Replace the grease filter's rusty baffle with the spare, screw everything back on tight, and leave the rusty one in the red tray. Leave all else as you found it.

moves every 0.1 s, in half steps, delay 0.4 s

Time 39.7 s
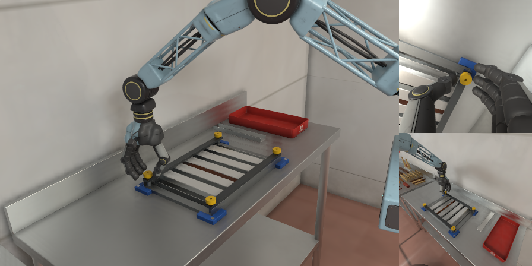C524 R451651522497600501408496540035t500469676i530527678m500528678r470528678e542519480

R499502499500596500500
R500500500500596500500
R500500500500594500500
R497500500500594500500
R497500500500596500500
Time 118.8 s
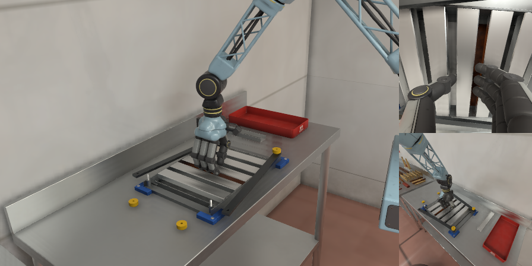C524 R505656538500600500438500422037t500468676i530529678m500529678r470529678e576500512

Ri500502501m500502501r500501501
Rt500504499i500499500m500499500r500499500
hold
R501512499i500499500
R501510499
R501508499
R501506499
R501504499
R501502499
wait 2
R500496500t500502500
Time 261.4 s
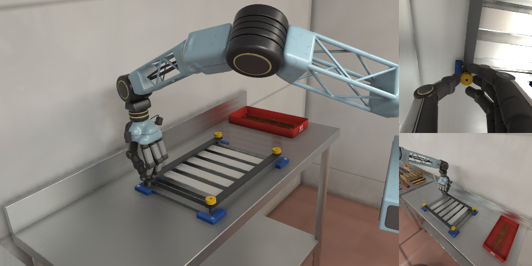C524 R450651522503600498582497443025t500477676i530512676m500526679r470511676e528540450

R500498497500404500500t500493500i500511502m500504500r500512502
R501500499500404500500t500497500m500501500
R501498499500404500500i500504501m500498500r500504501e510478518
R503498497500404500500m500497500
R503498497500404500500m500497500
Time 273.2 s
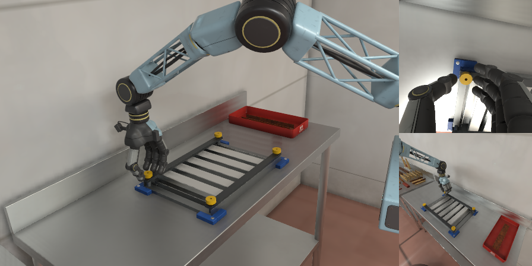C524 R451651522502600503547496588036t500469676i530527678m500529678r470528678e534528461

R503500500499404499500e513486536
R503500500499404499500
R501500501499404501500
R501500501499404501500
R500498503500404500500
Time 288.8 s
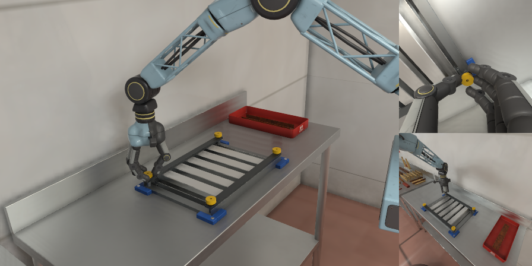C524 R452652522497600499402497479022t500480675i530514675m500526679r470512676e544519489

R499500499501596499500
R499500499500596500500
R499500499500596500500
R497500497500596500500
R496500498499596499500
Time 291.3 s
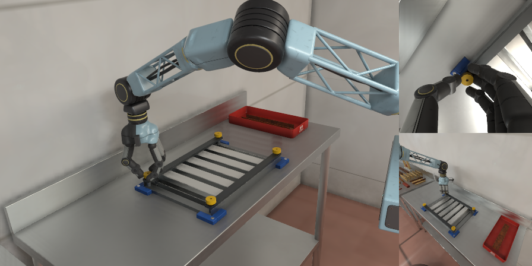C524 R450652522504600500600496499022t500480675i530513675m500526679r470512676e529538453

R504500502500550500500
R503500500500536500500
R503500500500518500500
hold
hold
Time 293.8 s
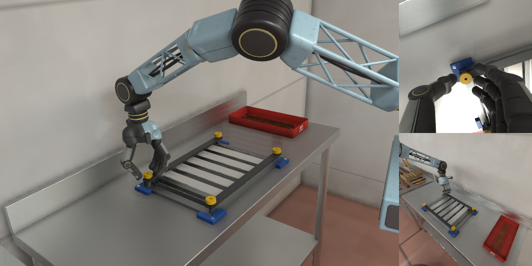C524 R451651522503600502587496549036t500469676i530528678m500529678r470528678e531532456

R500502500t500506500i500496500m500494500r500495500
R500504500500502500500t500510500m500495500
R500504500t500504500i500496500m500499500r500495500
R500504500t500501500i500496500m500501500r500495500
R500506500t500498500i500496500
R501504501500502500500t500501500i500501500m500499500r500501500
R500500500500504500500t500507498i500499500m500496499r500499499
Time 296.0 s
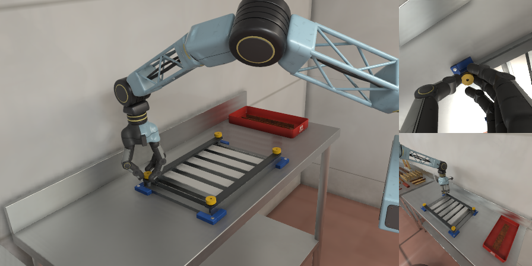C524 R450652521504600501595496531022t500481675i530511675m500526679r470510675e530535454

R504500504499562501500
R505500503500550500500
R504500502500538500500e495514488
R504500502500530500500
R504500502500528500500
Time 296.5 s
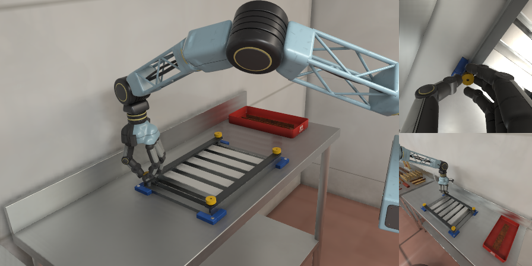C524 R450652522503600499597497477021t500482675i530509674m500527679r470507674e528538452

R500500500500498500500
hold
hold
Rt500517494i500499500m500479494
hold
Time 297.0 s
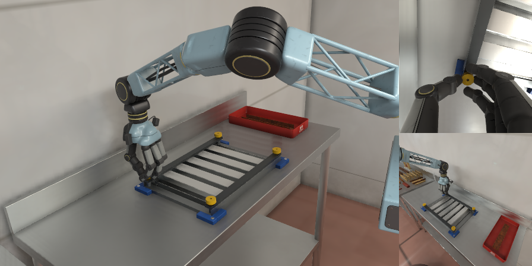C524 R450652522503600498587497451022t500482675i530509674m500527679r470506674e527541450

Rt500513495m500482495
R503498500t500505498m500493498
Rt500500499i500501500m500499500
R501496499t500499499i500502500m500501500r500501500
R501492499500496500500r500502500
R500480500500472500500t500500499i500502500m500501499
R503466503500444500500t500498499i500504500m500502499r500503500
R512464513500426500500t500493500i500510501m500505499r500510501
R523472525500416500500t500489501i500516503m500508500r500518503
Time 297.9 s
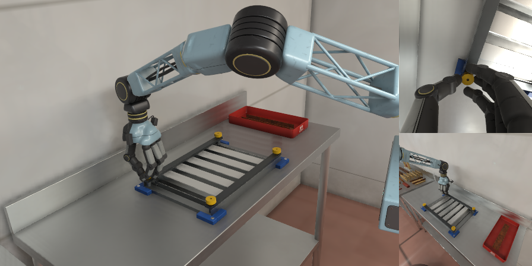C524 R450652522503600498590497457025t500480675i530509674m500528679r470507674e528541451

R528482534500414500500t500487501i500518503m500509500r500521503e520462528
R530488537499414501500t500488501i500516502m500508499r500518502e519464531
R532496539500414500500m500505500r500512501
R533498540500414500500i500506501m500501500
R533500537500414500500m500499500
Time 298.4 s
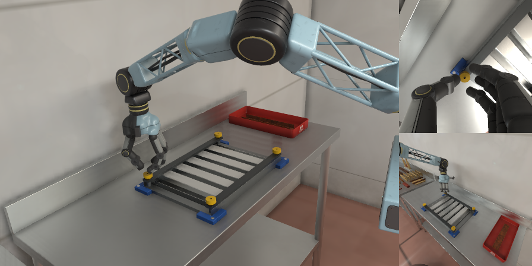C524 R452645525504600500600496504035t500475675i530519675m500533678r470516675e531533454

R535500539500414500500m500497500
R533498540500412500500m500497500
R533500540500412500500m500497500
R533498540500412500500m500497500
R535500539500412500500m500498500
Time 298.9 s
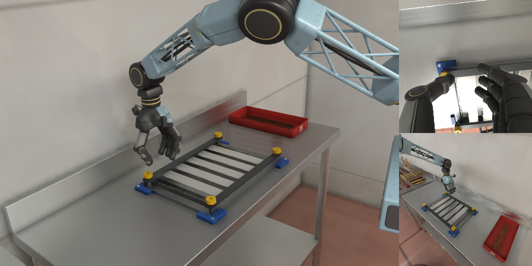C524 R460644535502600502568497573053t500463676i530535678m500540678r470535678e536524464

R533498540500412500500
R536500540500414500500
R533500540500414500500e532478552
R533500540500412500500e534482553
R533498540500412500500e535484557
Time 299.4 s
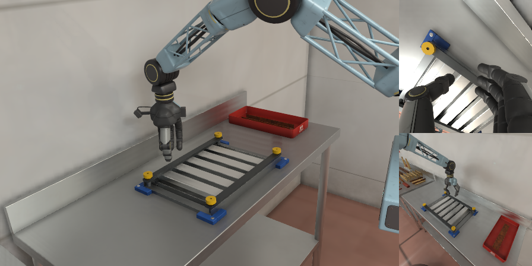C524 R468644545500600503496497600049t500463676i530535678m500536678r470535678e544516477

R534498542500412500500e537486560
R534498542499412501500e537486560
R533500540500412500500e537490560
R533502540500412500500e537494560
R533500540500412500500
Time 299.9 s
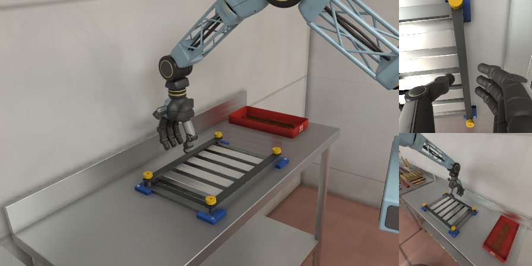C524 R477644555498600503427497568049t500463676i530535678m500536678r470535678e553510492

R534500542500412500500
R534498542500410500500
R534500542500410500500
R534500542500410500500
R534500542500408500500
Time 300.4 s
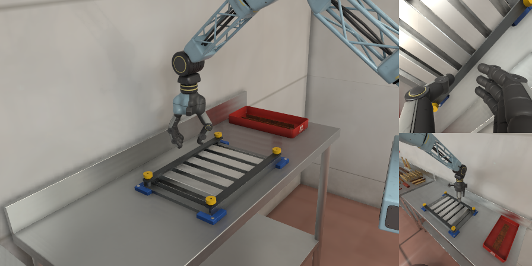C524 R485644565496600500400497496049t500463676i530535678m500536678r470535678e562508507

R534500542500408500500
R534500542500410500500
R534502542500410500500
R532500542500408500500
R533500543500408500500
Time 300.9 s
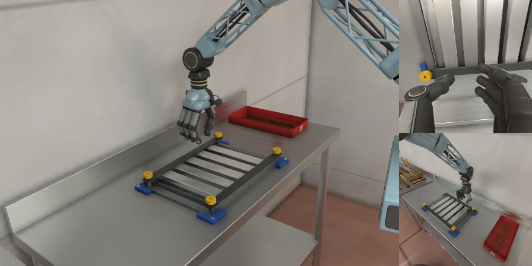C524 R494644576498600498434497425049t500463676i530535678m500536678r470535678e573509522

R534500542500408500500e537514542
R536502540500408500500e536516540
R532504539500414500500e533516537
R526506533500430500500e532516536
R517508522500450500500e531518534
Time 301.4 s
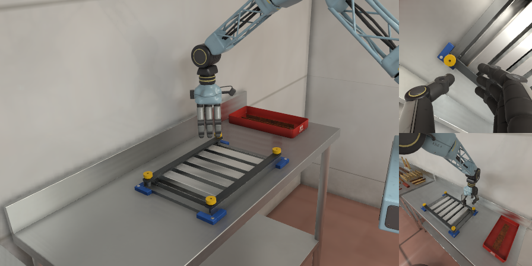C524 R503644586500600497511497401049t500463676i530535678m500536678r470535678e584512535

R508508509500470500500e524516527
R503506503500486500500e515510516
R501502499500494500500
hold
R500500500
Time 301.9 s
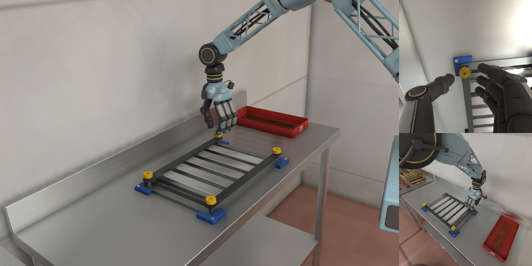C524 R510645595502600497571496429049t500463676i530535678m500536678r470535678e592516545

hold
hold
hold
R500510500t500503501i500497500m500497500r500498501
R497518500500502500500t500506501i500493500m500493500r500494501
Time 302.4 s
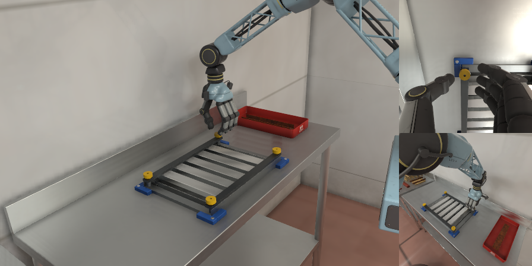C524 R511646596502600497576496435049t500463676i530535678m500536678r470535678e594517547

R497524500t500509500i500490500m500490500r500491500
R497522500t500511500i500489500m500489500r500489500
R499516501t500512500i500489500m500489500r500489500
R499512501500502500500t500503499i500499499m500499499r500498499
Rt500506498i500498499m500497499r500498499
R500504500500502500500t500509496i500497498m500494498r500497498
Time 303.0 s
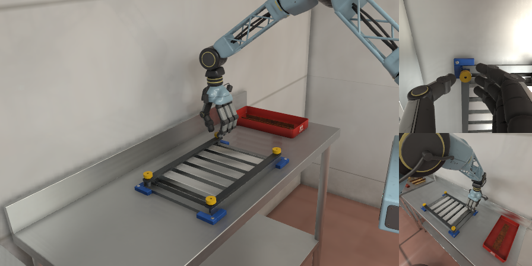C524 R510649596503600497575496434039t500468676i530529678m500530678r470530678e593519548

Rt500512495i500494498m500492498r500494498
hold
R500500500500502500500t500511496i500496499m500490497r500496499
hold
hold
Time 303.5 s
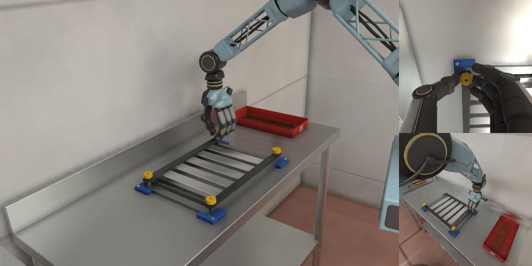C524 R510652596503600497574496433024t500477675i530521677m500524678r470522677e592521548

R501500499500504500500i500499500m500489497
R501500499500520500500i500499500r500499500
R501500499500540500500
R501500499500568500500
R503500500500590500500
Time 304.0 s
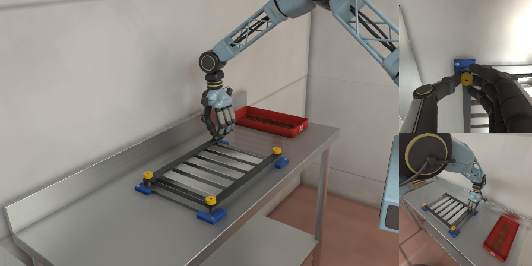C524 R510652596503600497574496432022t500479674i530516676m500525678r470516676e592521549

R503500500501602499500
R503500500501606499500
R503500500500606500500
R503500500500604500500
R503500500501604499500
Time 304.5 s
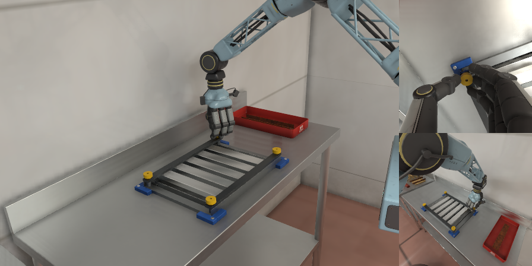C524 R510652596501600496537496407022t500479674i530515676m500525678r470515676e589519546

R503500497501604499500
R503500497500604500500
R503500497500604500500
R503500497501602499500
R502500496501600499500
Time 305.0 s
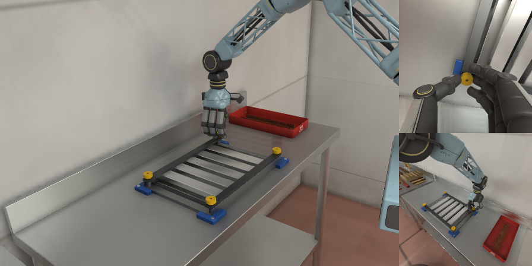C524 R511652596498600496447496415022t500479674i530515676m500525678r470515675e583515538

R502500496499600499500
R500500494499600499500e457500455
R499500496501598499500t500509497m500487496
R499500496501598499500
R499500496499600499500
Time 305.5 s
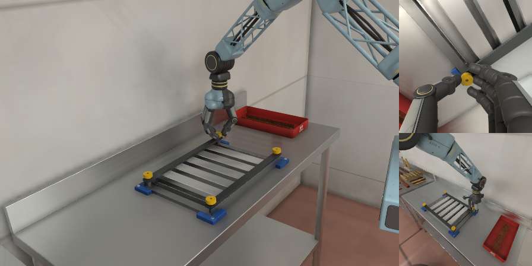C524 R512652596496600500401496490022t500479674i530515676m500525678r470515675e576512528

R497502497499600499500
R497502497500600497500
R497500497501598499500
R496500498500598500500
R496500498500596500500
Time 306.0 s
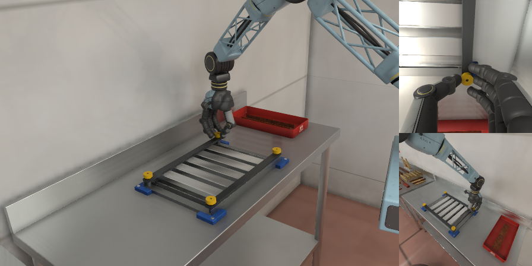C524 R511652595497600502430496571022t500480674i530515676m500526678r470515675e566512518

R496502498499596499500
R496500501499596499500
R496502501500590500500
R497500500500572500500e469524477
R497500500500550500500
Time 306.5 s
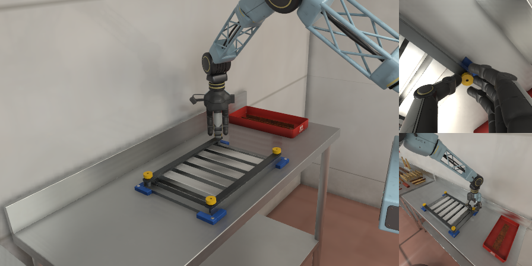C524 R511652595500600503511497599022t500480674i530515676m500526678r470515675e556516509

R499502501500524500500
R500500500500508500500i500499500m500485496r500499500
hold
hold
hold
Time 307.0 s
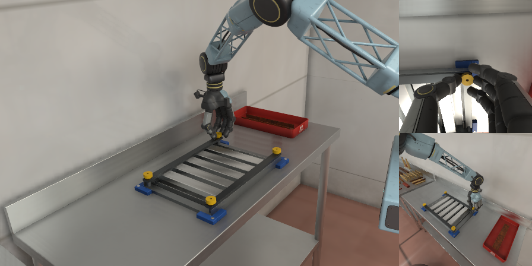C524 R510652595503600502572497569022t500480674i530515676m500526678r470515675e547522503

R500500500500508500500t500511497i500499500m500484496r500499500
R500500500500522500500t500512496i500498500m500483495r500498500
R499502501500540500500
R499502501500554500500t500513495i500497499m500482494r500498499
R499502501500562500500
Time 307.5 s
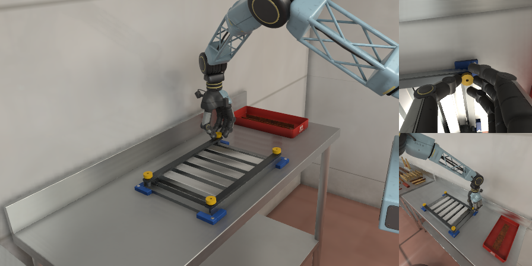C524 R510652595503600502575496566022t500480674i530514675m500526678r470514675e547523502

R500502503500564500500m500481495r500498500
R500502503500566500500
R500502503500562500500
R501502501500540500500
R500500500500516500500
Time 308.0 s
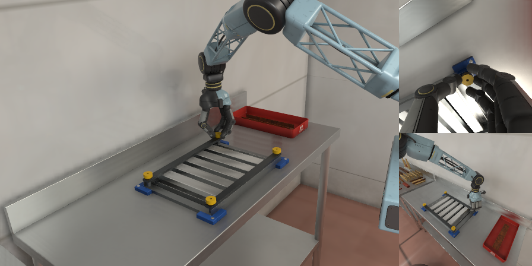C524 R510652595504600501595496530022t500481675i530511675m500526678r470512675e544526500

hold
hold
R500502500499510501500
R500502500499522501500
R501502501501540501500m500480494
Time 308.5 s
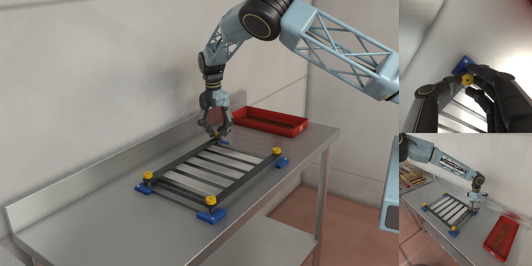C524 R509652596504600500600496495022t500481675i530511675m500526679r470511675e541530499

R501502501501554501500
R501502501500564500500e482522489
R501502501500566500500
R501502501500566500500
R501502501500562500500
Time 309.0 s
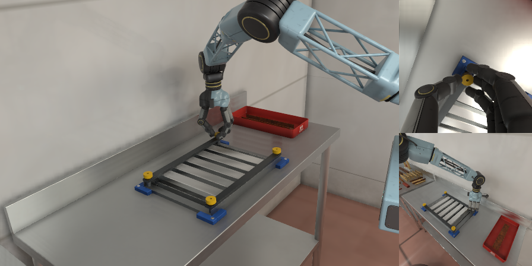C524 R510652596503600499597496475022t500481675i530511675m500526679r470511675e540531498

R501502501500542500500
hold
hold
hold
R500500500t500507498m500490497
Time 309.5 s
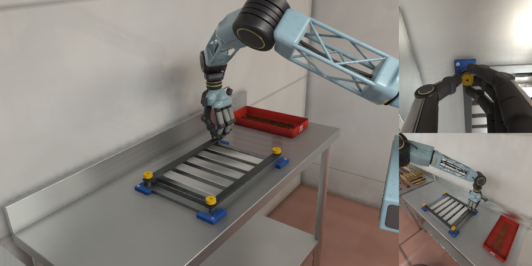C524 R510652597503600497570496428022t500480675i530511675m500526679r470511675e536536496

R500498500t500499500m500499500
R500496500i500501500m500501500r500501500
R500494500500496500500
R500486500500474500500t500500499i500502500m500501500r500502500
R501476499501446501500t500499499i500502500r500502500
R506470495501424501500t500495500i500506501m500504500r500506501e520464498
R509470492500412500500t500491501i500513502m500507499r500514502
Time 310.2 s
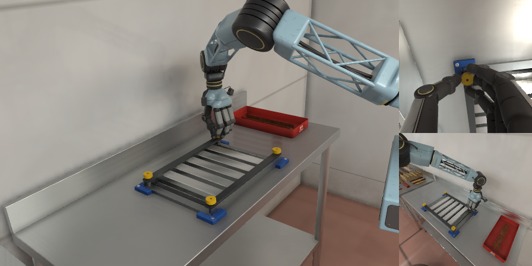C524 R510652597503600497567496426025t500479675i530511675m500527679r470511675e536536496

R515478487500408500500t500488501i500517503m500509499r500518502
R522484483500408500500t500488501i500517502m500509499r500517502
R527490479500408500500i500512502m500505500r500511501
R525494477500408500500i500507501m500501500
R528498478500408500500t500497500m500498500r500503500
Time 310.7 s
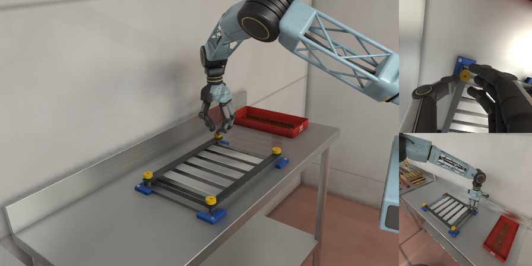C524 R511647596503600499594497467033t500475675i530517676m500531679r470518676e540529496

R530498479500406500500m500497500
R528500478499406499500i500501500e541456507
R527498476499406499500e542458508
R530500476500406500500e547458511
R528498478500406500500
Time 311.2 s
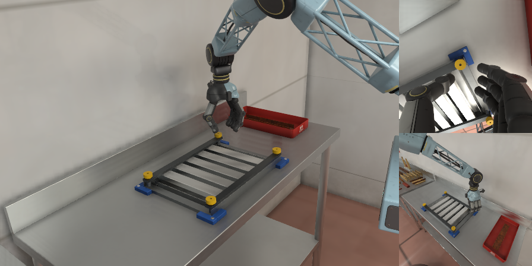C524 R517644591503600502588497547051t500464676i530534678m500538678r470534678e550515496

R531500478500404500500
R528500478500402500500
R531500478499402501500
R530498476497402500500
R530498476499402499500
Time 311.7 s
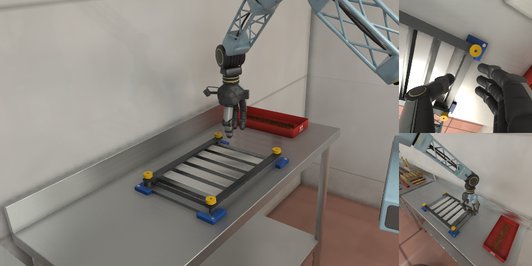C524 R524644585501600504523496597050t500462676i530535678m500536678r470535678e562504499

R530500476500402500500
R530500476500402500500
R531500478500402500500
R528498478499402499500
R528498478497404500500
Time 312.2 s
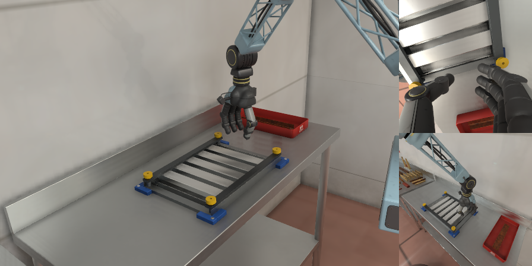C524 R532644579498600503440497580050t500462676i530535678m500536678r470535678e577495505

R530500476499402501500
R531500478499402501500
R530500476500400500500
R530500476500398500500
R531500475500398500500e539492514
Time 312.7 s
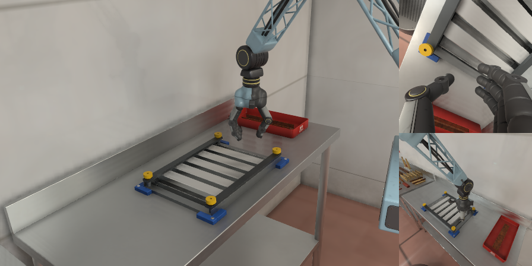C524 R539644572497600500400497504050t500462676i530535678m500536678r470535678e591490511

R531498475499398499500
R528500475499396499500
R530500476500394500500
R533500476499392501500
R533500474500392500500
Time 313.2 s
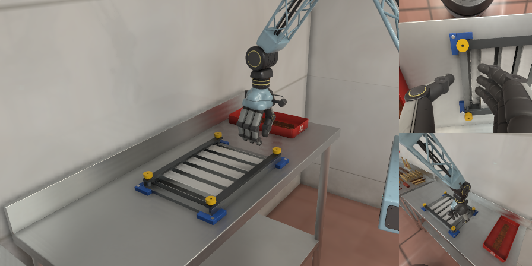C524 R547644566497600498435497424050t500462676i530535678m500536678r470535678e603487516

R531504475500394500500
R528506475500398500500
R524506482499416499500e537504521
R516508485499440499500e539510529
R507506493500464500500e535512530
